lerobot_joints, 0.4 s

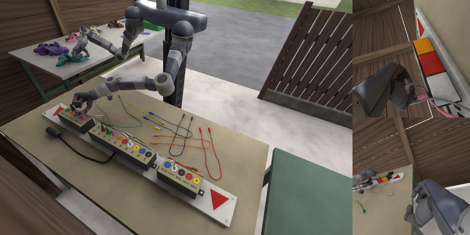R joints 78 40 -22 78 83 -106 -3, 400 -430 921, 7 82 -57, 100 -9 0, 11, tips 18 28 107, 18 66 108, 6 44 74, -9 40 66, -21 39 59. L joints 19 69 -97 74 -12 -48 24, 704 48 889, 82 44 -38, -51 85 -13, 2, tips 17 -34 106, 19 -57 108, 6 -45 63, -10 -43 56, -22 -42 51. Torso joints 506. Base. Camera 861 804 1482, -57 -43 -70, -65 76 6
{"right_j1.pos": 78.1, "right_j2.pos": 39.9, "right_j3.pos": -22.1, "right_j4.pos": 78.1, "right_j5.pos": 82.7, "right_j6.pos": -106.4, "right_j7.pos": -2.6, "right_grip.pos": 12, "right_thumb_x.pos": 17.8, "right_thumb_y.pos": 28.3, "right_thumb_z.pos": 106.7, "right_index_x.pos": 17.7, "right_index_y.pos": 65.5, "right_index_z.pos": 107.5, "right_middle_x.pos": 6.4, "right_middle_y.pos": 43.6, "right_middle_z.pos": 74.4, "right_ring_x.pos": -9.5, "right_ring_y.pos": 39.9, "right_ring_z.pos": 65.8, "right_little_x.pos": -21.4, "right_little_y.pos": 39.5, "right_little_z.pos": 59.4, "left_j1.pos": 18.9, "left_j2.pos": 69.5, "left_j3.pos": -97.1, "left_j4.pos": 74.1, "left_j5.pos": -11.8, "left_j6.pos": -47.8, "left_j7.pos": 24.5, "left_grip.pos": 2, "left_thumb_x.pos": 17.1, "left_thumb_y.pos": -33.9, "left_thumb_z.pos": 106.4, "left_index_x.pos": 18.5, "left_index_y.pos": -56.6, "left_index_z.pos": 107.5, "left_middle_x.pos": 6.0, "left_middle_y.pos": -45.0, "left_middle_z.pos": 62.5, "left_ring_x.pos": -9.7, "left_ring_y.pos": -43.0, "left_ring_z.pos": 55.7, "left_little_x.pos": -21.8, "left_little_y.pos": -41.8, "left_little_z.pos": 50.8, "t1.pos": 505.6, "forward.pos": 0.0, "left.pos": 0.0, "turn_left.pos": 0.0}

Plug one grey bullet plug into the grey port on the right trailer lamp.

{"right_j1.pos": 78.1, "right_j2.pos": 39.9, "right_j3.pos": -22.1, "right_j4.pos": 78.1, "right_j5.pos": 82.7, "right_j6.pos": -106.4, "right_j7.pos": -2.6, "right_grip.pos": 12, "right_thumb_x.pos": 17.7, "right_thumb_y.pos": 27.8, "right_thumb_z.pos": 106.6, "right_index_x.pos": 17.7, "right_index_y.pos": 65.7, "right_index_z.pos": 107.6, "right_middle_x.pos": 5.7, "right_middle_y.pos": 43.4, "right_middle_z.pos": 74.1, "right_ring_x.pos": -9.5, "right_ring_y.pos": 39.9, "right_ring_z.pos": 65.8, "right_little_x.pos": -21.2, "right_little_y.pos": 39.4, "right_little_z.pos": 59.1, "left_j1.pos": 18.9, "left_j2.pos": 66.9, "left_j3.pos": -97.1, "left_j4.pos": 73.3, "left_j5.pos": -18.2, "left_j6.pos": -47.6, "left_j7.pos": 28.1, "left_grip.pos": 1, "left_thumb_x.pos": 16.7, "left_thumb_y.pos": -39.3, "left_thumb_z.pos": 104.0, "left_index_x.pos": 19.3, "left_index_y.pos": -51.3, "left_index_z.pos": 105.2, "left_middle_x.pos": 6.0, "left_middle_y.pos": -44.2, "left_middle_z.pos": 63.2, "left_ring_x.pos": -9.9, "left_ring_y.pos": -42.5, "left_ring_z.pos": 55.7, "left_little_x.pos": -21.4, "left_little_y.pos": -41.9, "left_little_z.pos": 50.8, "t1.pos": 505.7, "forward.pos": 0.0, "left.pos": 0.2, "turn_left.pos": 0.0}
